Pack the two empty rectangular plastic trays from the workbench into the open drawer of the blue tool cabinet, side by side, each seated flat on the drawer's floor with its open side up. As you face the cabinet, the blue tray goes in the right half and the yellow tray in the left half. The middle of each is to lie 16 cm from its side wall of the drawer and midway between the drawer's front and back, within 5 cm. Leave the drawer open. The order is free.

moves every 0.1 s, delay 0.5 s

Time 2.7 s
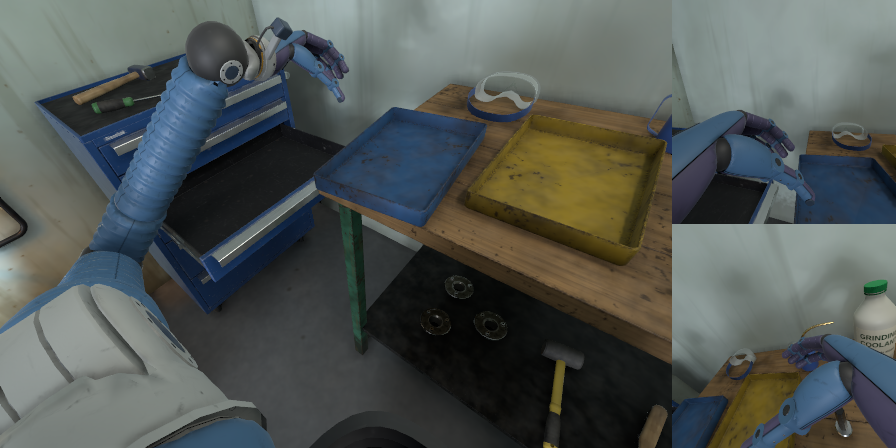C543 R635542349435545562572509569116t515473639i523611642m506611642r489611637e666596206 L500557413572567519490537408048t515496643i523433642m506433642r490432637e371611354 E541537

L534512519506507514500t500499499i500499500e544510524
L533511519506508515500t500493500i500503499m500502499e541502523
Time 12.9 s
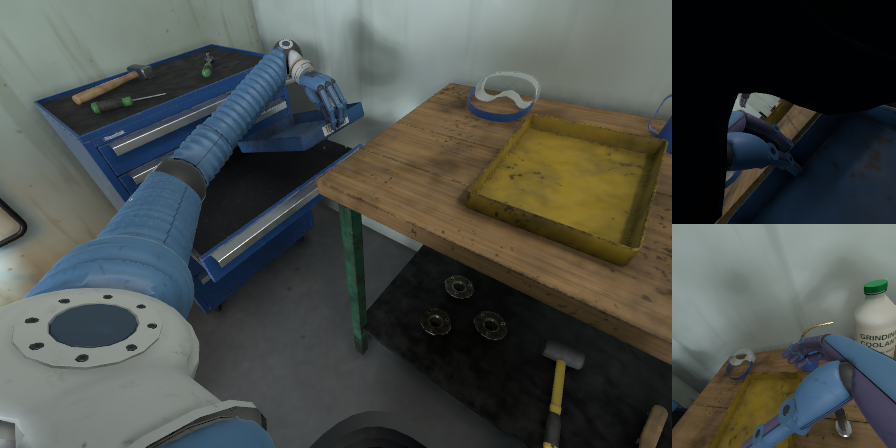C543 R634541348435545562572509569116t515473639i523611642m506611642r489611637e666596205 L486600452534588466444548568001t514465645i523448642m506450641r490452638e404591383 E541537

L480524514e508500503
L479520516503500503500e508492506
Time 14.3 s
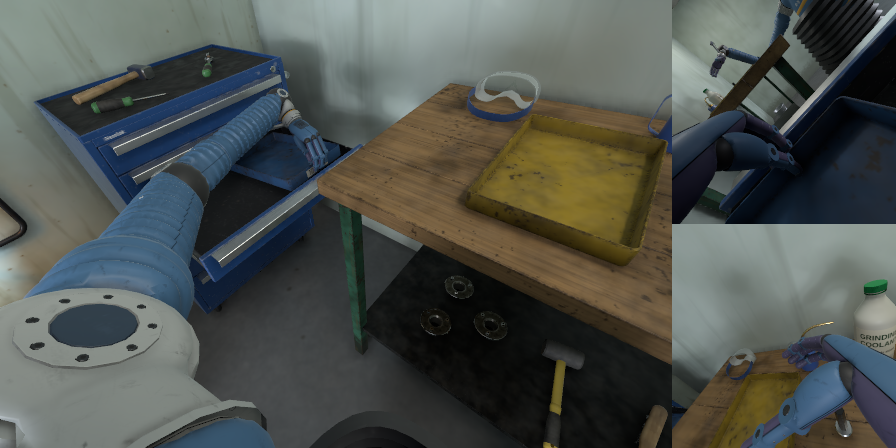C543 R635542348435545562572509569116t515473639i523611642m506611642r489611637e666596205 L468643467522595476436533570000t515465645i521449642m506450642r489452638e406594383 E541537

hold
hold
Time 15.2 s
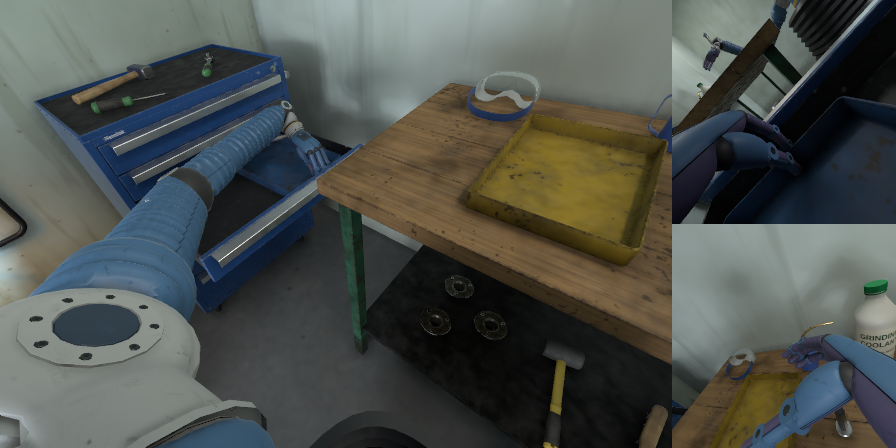C543 R635541348435545562572509569116t515473639i523611642m506611642r489611637e666596205 L468650466522595476435532569000t515465644i522449642m506450642r489452638e407596383 E541537

hold
L500497498500500499500
Lt500481497i498513494m500504498r500503499
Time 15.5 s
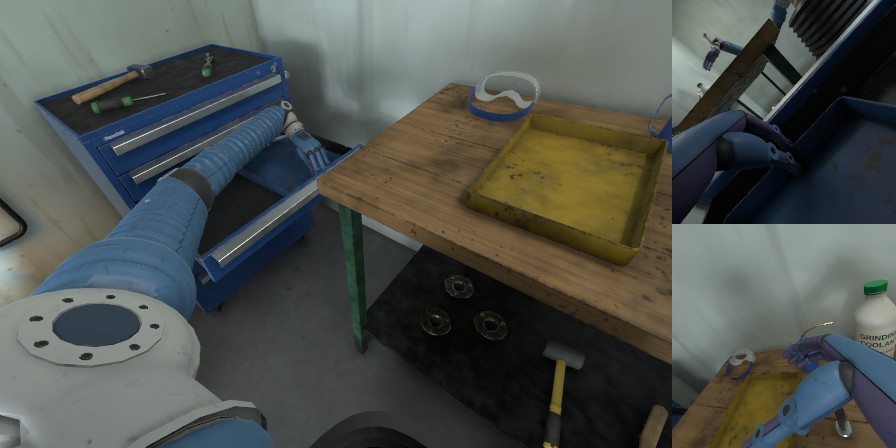C543 R635541348435545562572509569116t515473639i523611642m506611642r489611637e666596205 L468650466522595476435532569000t515465644i522449642m506450642r489452638e407596383 E541537

Lt500494499i499504498m500501499r500501500
Lt500501500i500499500m500499500r500499500
hold
Li500499500m500499500r500499499
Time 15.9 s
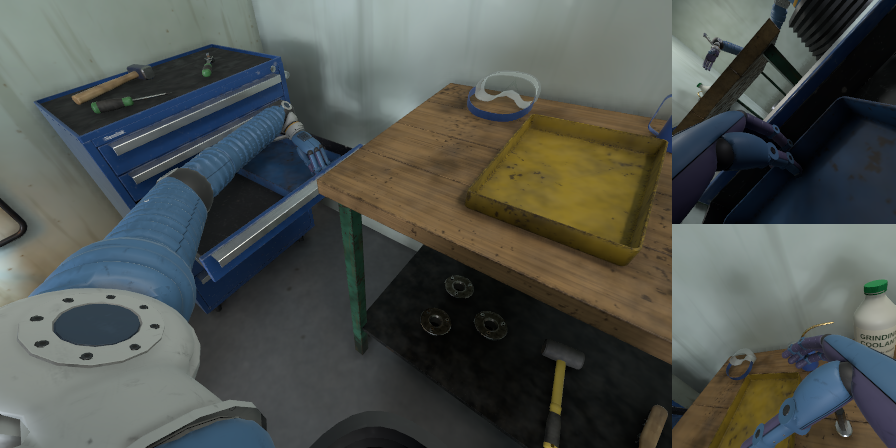C543 R635541348435545562572509569116t515473639i523611642m506611642r489611637e666596205 L468650466522595476435532569000t515465644i522449642m506450642r489452638e407596383 E541537

L500497499t500500501m500498500r500499500
Lt500502501i500497500m500496500r500497500
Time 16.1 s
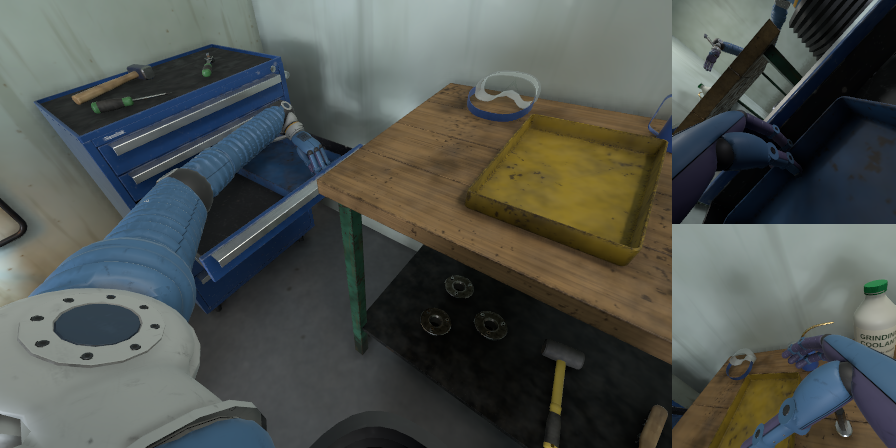C543 R635541348435545562572509569116t515473639i523611642m506611642r489611637e666596205 L468650466523594476436533569003t515467644i523448643m506450642r489451639e407597382 E541537

Lt500506500i500495499m500493500r500494500
Lt500507499m500492500r500492499
Lt500508499m500491501
Lt500506499m500491501
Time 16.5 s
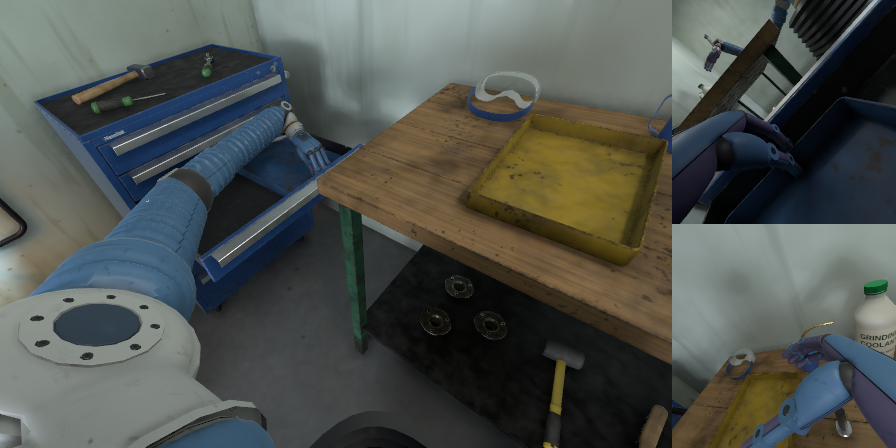C543 R635541348435545562572509569116t515473639i523611642m506611642r489611637e666596205 L468650466523594476436533569005t515468645i523447643m506449642r489450638e407597383 E541537

Lt500505500m500491502
Lt500505500
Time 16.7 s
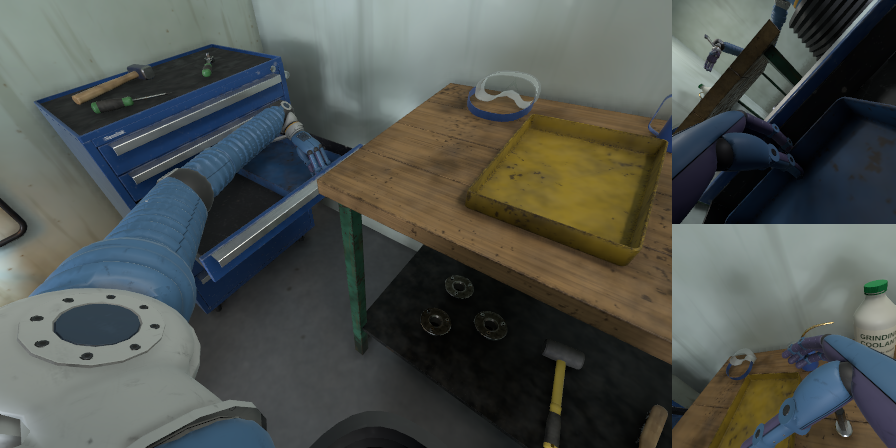C543 R635541348435545562572509569116t515473639i523611642m506611642r489611637e666596205 L468650466523594476436533569008t515469645i523445642m506448641r489447638e407597383 E541537

L502498497t501505500m500491503
Lt501505500m500491502
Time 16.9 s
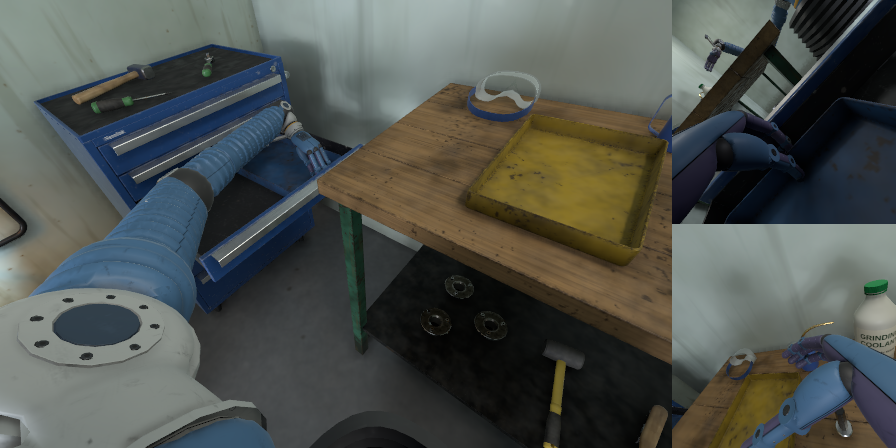C543 R635541348435545562572509569116t515473639i523611642m506611642r489611637e666596205 L468650466523594476436533569014t515473644i523442642m506446641r489442637e407596383 E541537

Lm500490502
L502496497
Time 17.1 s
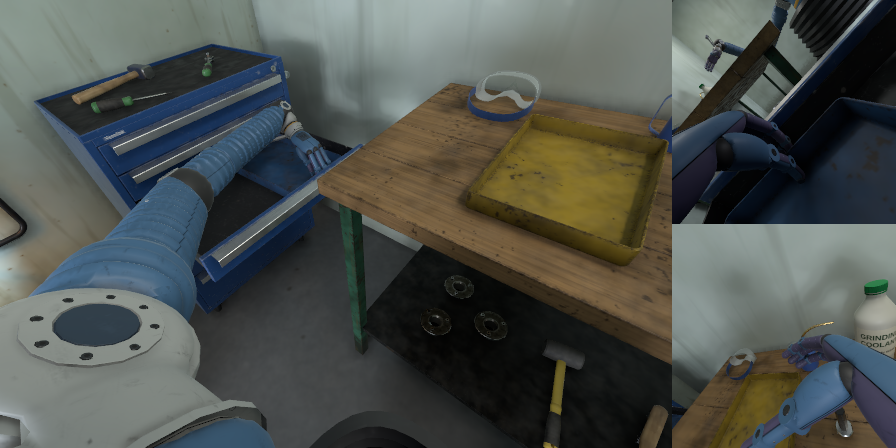C543 R635541348435545562572509569116t515473639i523611642m506611642r489611637e666596205 L468650466523594476436533569016t515475644i523442642m506445641r489441637e407596383 E541537

L503491497
L503483497
L503473497t500499500m500490502
L502465497t499497500
L503457496t499496500m500495502
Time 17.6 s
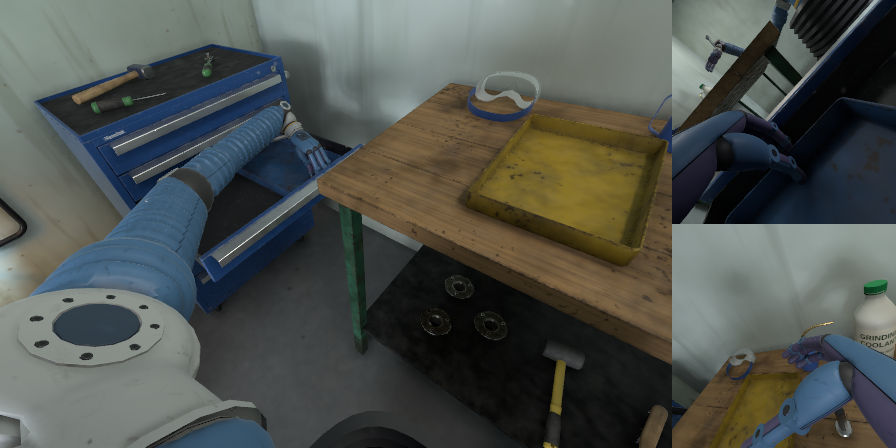C543 R635541348435545562572509569116t515473639i523611642m506611642r489611637e666596205 L468650466523594476436533569017t515475644i523442642m506444641r489441637e407596383 E541537

L505453493500498501500e492486501
L507451490500496500500m500506499e487486499
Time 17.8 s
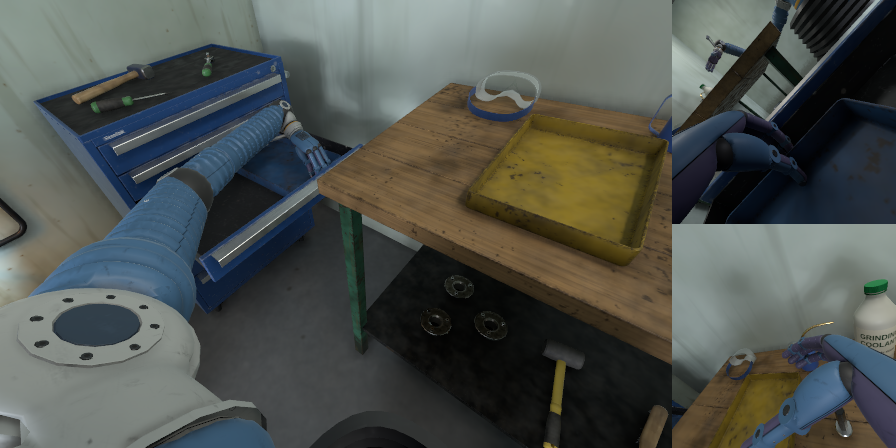C543 R635541348435545562572509569116t515473639i523611642m506611642r489611637e667596205 L468648466523594475436534569021t515478644i523442642m506442642r489441637e407596382 E541537

L511451485500495499500m500508499e483488496
L515453479500493499500m500507499
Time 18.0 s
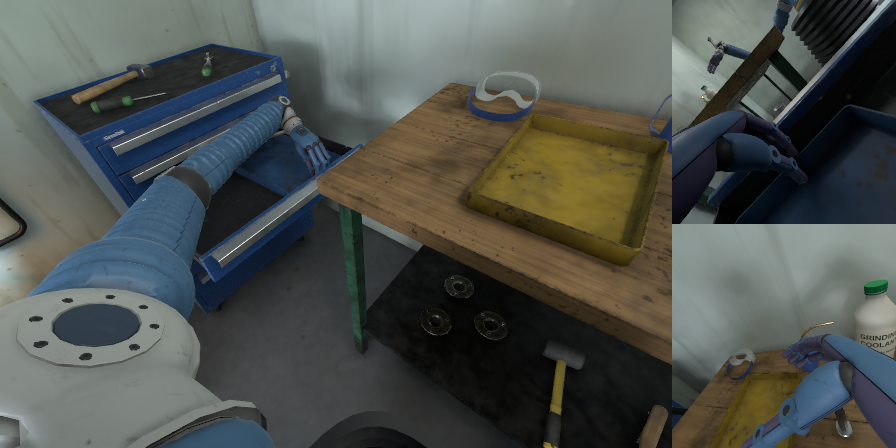C543 R635541348435545562572509569116t515473639i523611642m506611642r489611637e666596205 L468643466523594476436533569023t515478644i523442642m506438642r489441637e405594383 E541537

L519454475500491499500t500502500i500498501m500501499r500498500
L522454472500490499500
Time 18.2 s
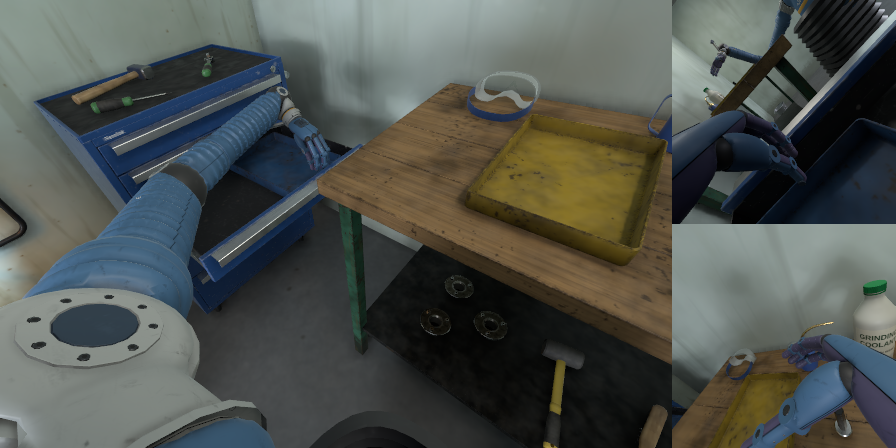C543 R635541348435545562572509569116t515473639i523611642m506611642r489611637e666596205 L469634465522595476435533569022t515476644i523442642m506434644r489441637e402591383 E541537

L523454471499490499500t500504500i500497500m500496499r500496500
L524456470499490498500t500504500i500497500e481487492
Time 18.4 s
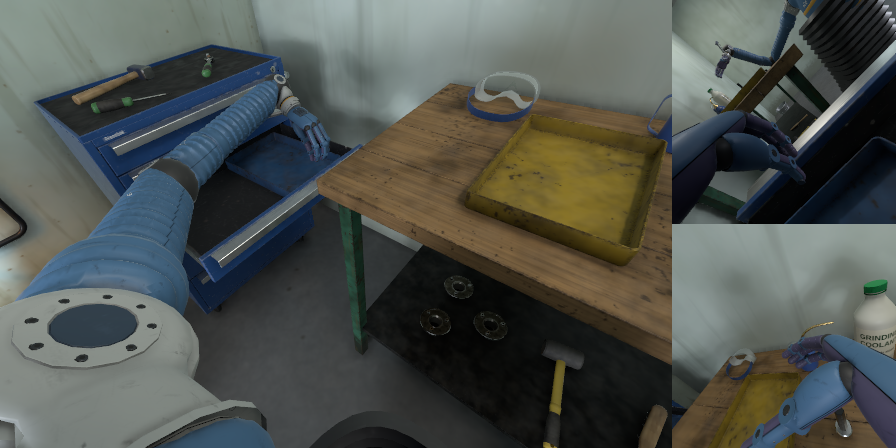C543 R634542349435545562572509569116t515473639i523611642m506611642r489611637e666596205 L471624463523595477433532567020t515475644i523442642m506437643r489441637e398588382 E541537

L526459470498489498500e483487493
L527463470496489500500
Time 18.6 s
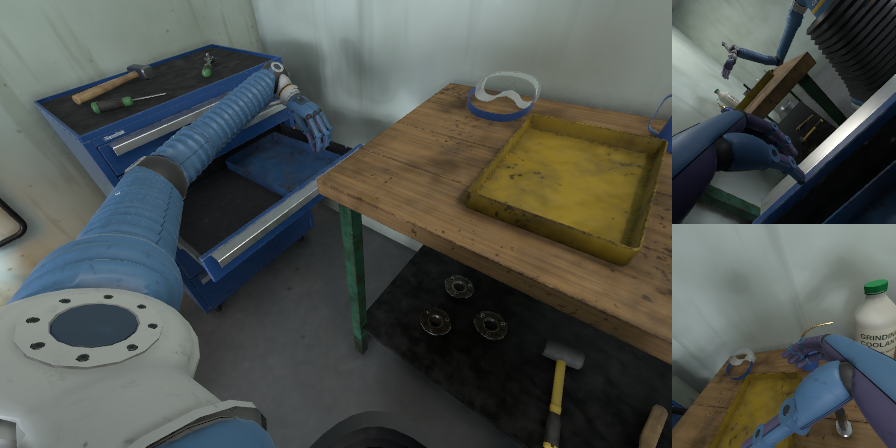C543 R634541349435545561572509569116t515473639i523611642m506611642r489611637e666596205 L474615459524595479429532563018t515475644i523442642m506442643r489441637e392585380 E541537

L530470470494489501500
L534475470491488501500
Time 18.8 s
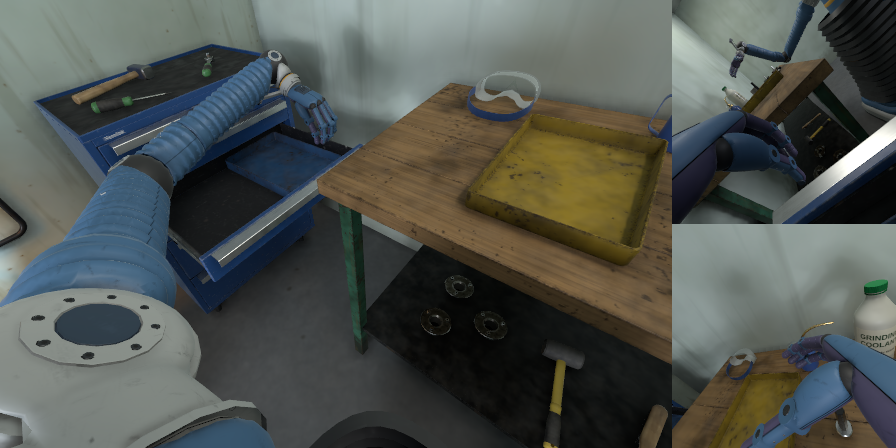C543 R635541348435545562572509569116t515473639i523611642m506611642r489611637e666596205 L479605453526595481425532558021t514476644i523440643m506440642r489440637e387583378 E541537

L537480470489488502500
L538484470487488503500e507501504
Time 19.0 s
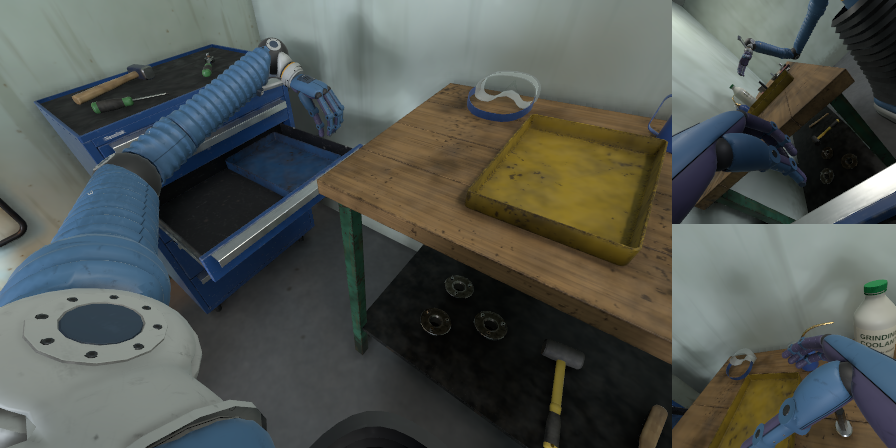C543 R635542349435545562572509569116t515473639i523611642m506611642r489611637e666596205 L484597448528594482421533552026t514479644i523438642m506438642r489437637e383579376 E541537

L539487470486488503500e509503505
L539489470486487503500e510505505
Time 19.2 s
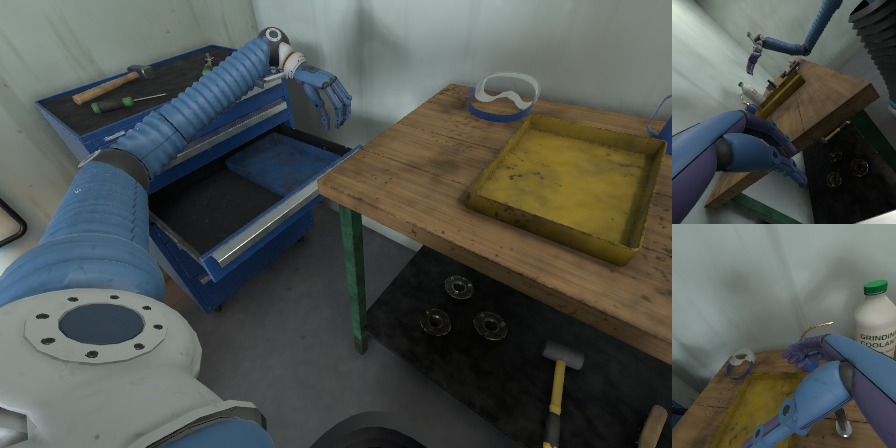C543 R635542349435545562572509569116t515473639i523611642m506611642r489611637e666596206 L490590442528594481417534545027t514480644i523438642m506438642r489437637e381578376 E541537

L540490468488487504500e512506506
L539488466490488504500e512503506
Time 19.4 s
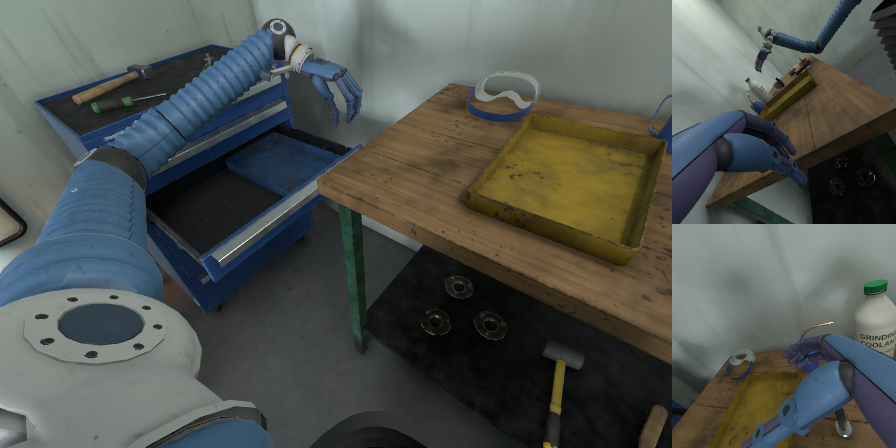C543 R635542349435545562572509569116t515473639i523611642m506611642r489611637e666596206 L497586436529593477413535535027t514480644i523438642m506438642r489437637e382578376 E541537

L538488463492489505500e513500507
L537487461495489506500
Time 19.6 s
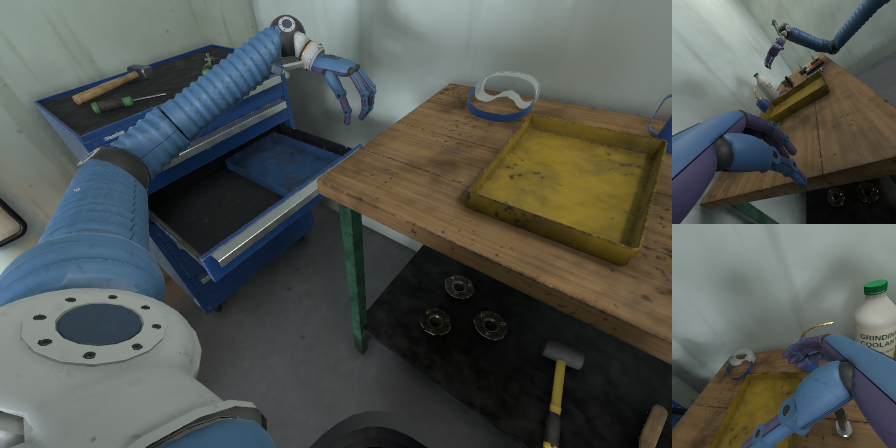C543 R635542349435545562572509569116t515473639i523611642m506611642r489611637e666596206 L505583429528591471410535524027t514480644i523438642m506438642r489437637e383577377 E541537

L536487459497489508500
L536487457499489509500
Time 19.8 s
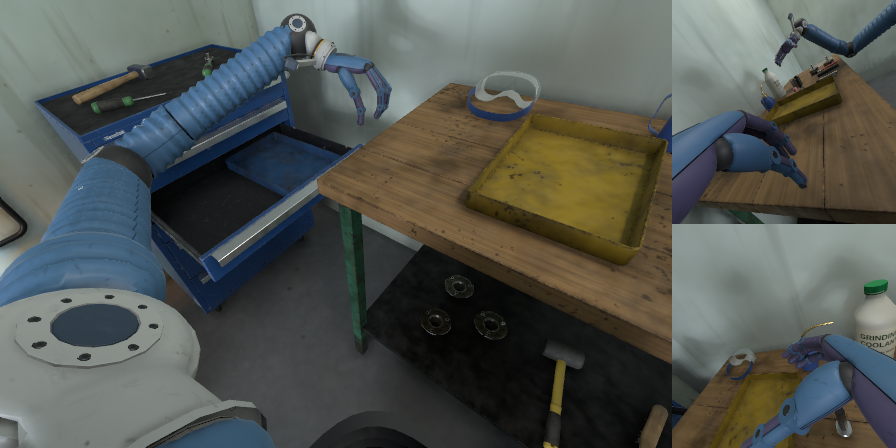C543 R634541349435545562572509569116t515473639i523611642m506611642r489611637e666595206 L514581423528589464407535512027t514480644i523438642m506438642r489437637e385578378 E541537

L536487456501490509500
L536487455501490509500
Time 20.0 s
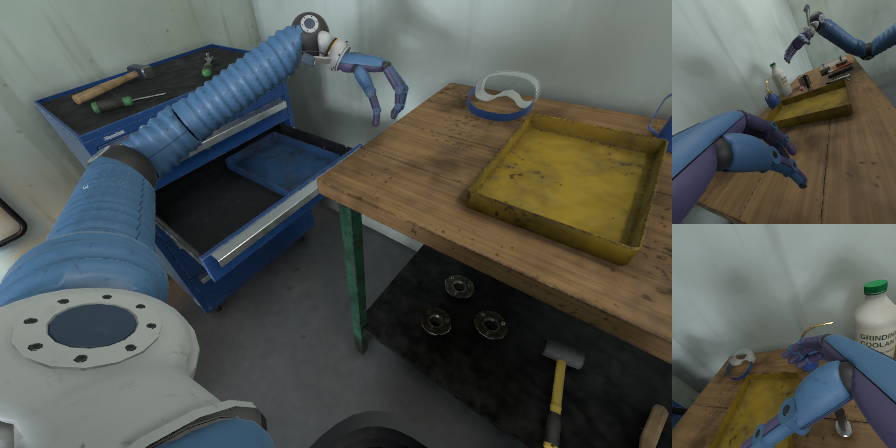C543 R634541349435545562572509569116t515473639i523611642m506611642r489611637e666595206 L522579416528587461405532502027t514480644i523438642m506438642r489437637e387578379 E541537

L534487455502490509500e535493516
L533489456503490508500e535492515
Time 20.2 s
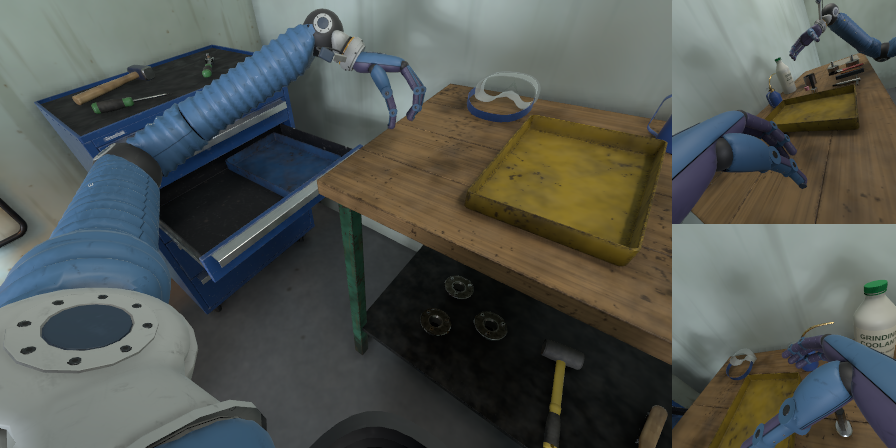C543 R635542349435545562572509569116t515473639i523611642m506611642r489611637e666596206 L530577408527588460404526493027t514480644i523438642m506438642r489437637e390577381 E541537

L530491458504489506500
L527495460506488504500
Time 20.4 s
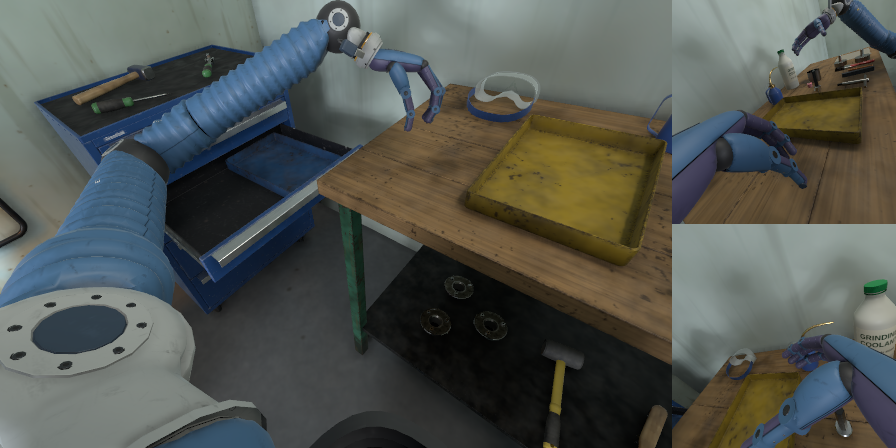C543 R634542349435545562572509569116t515473639i523611642m506611642r489611637e666596206 L537575399523589461403519486027t514480644i523438642m506438642r489437637e395577384 E541537

L523500462508488501500
L520504464510488499500
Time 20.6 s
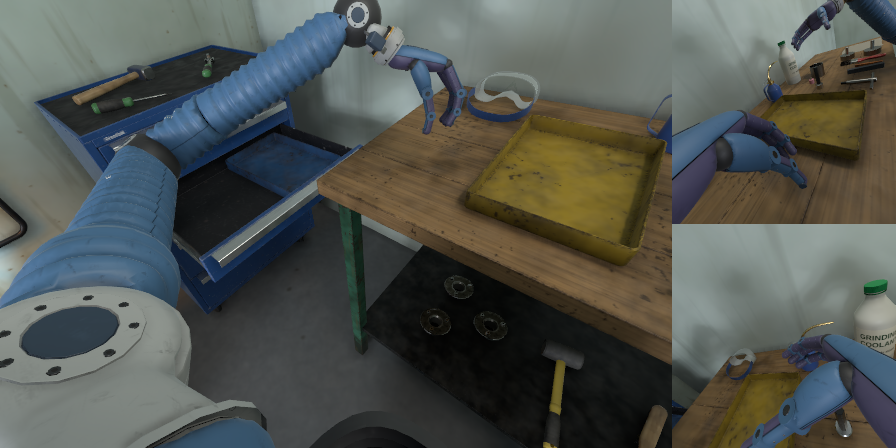C543 R634542349435545562572509569116t515473639i523611642m506611642r489611637e666596206 L544572390520591463403512479027t514480644i523438642m506438642r489437637e402575387 E541537

L517507465512487497500
L515508465513487496500
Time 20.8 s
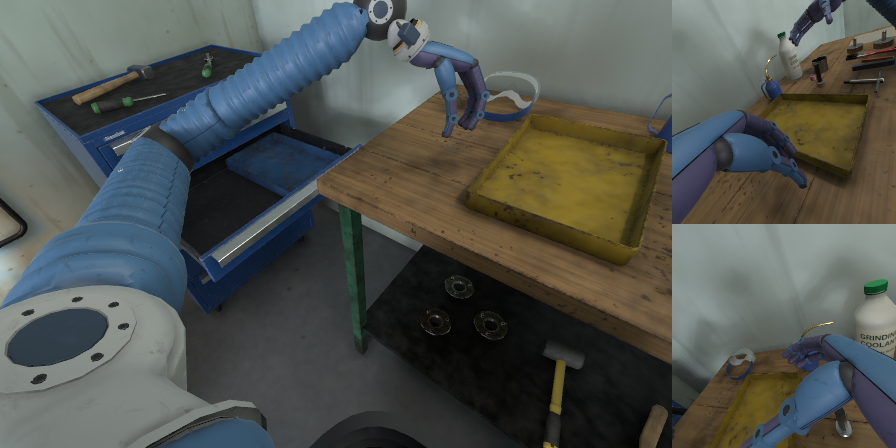C543 R634542349435545562572509569116t515473639i523611642m506611642r489611637e666595206 L551571381517593467404508472027t514480644i523438642m506438642r489437637e409573390 E541537

L515509466514487496500
L515509466514487496500
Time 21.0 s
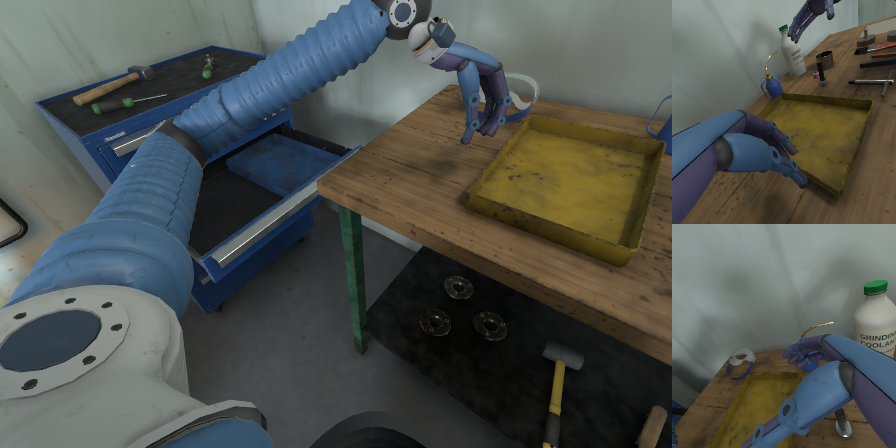C543 R634542349435545562572509569116t515473639i523611642m506611642r489611637e666596206 L556571374517595473407507464027t514480644i523438642m506438642r489437637e415573392 E541537

L516510467514487496500e547507506
L515509468513487496500e551506505
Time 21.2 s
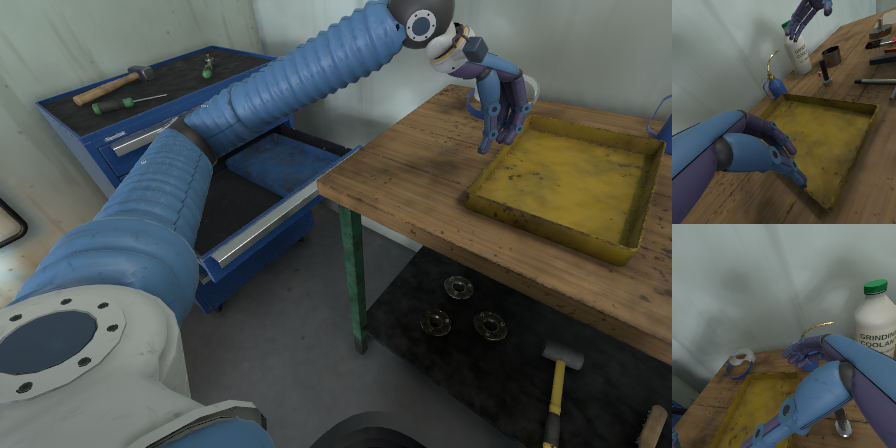C543 R634542349435545562572509569116t515473639i523611642m506611642r489611637e666596206 L561572367520596482411510456027t514480644i523438642m506438642r489437637e420573393 E541537

L513508470512489496500
L511507475510491497500
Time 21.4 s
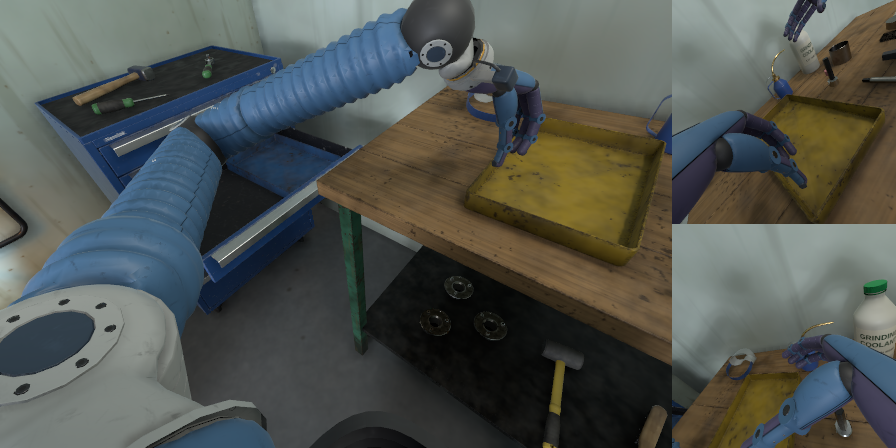C543 R634542349435545562572509569116t515473639i523611642m506611642r489611637e666596206 L564574361524597493416518449027t514480644i523438642m506438642r489437637e426574394 E541537

L508505481508493498500
L505503487505495499500
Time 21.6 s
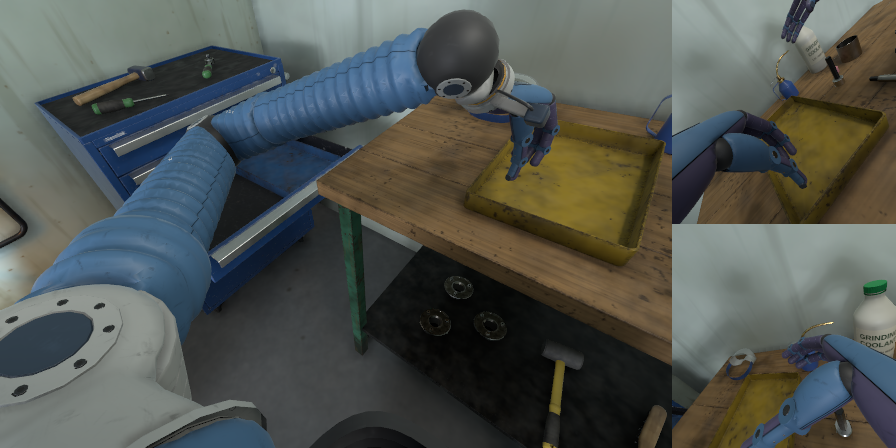C543 R634542349435545562572509569116t515473639i523611642m506611642r489611637e666596206 L567577355527596505421525443027t514480644i523438642m506438642r489437637e436575396 E541537

L502501493503497499500
L500499497
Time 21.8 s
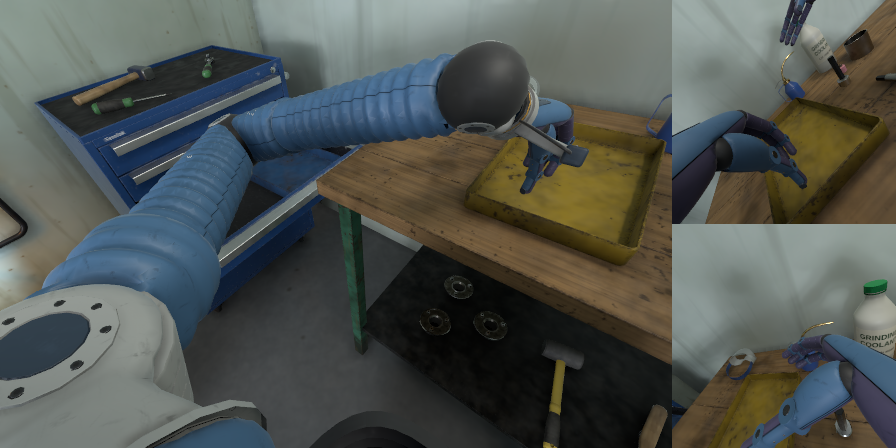C543 R634542349435545562572509569116t515473639i523611642m506611642r489611637e666595206 L571578349529594517428533439027t514480644i523438642m506438642r489437637e446576396 E541537

L499499499
hold
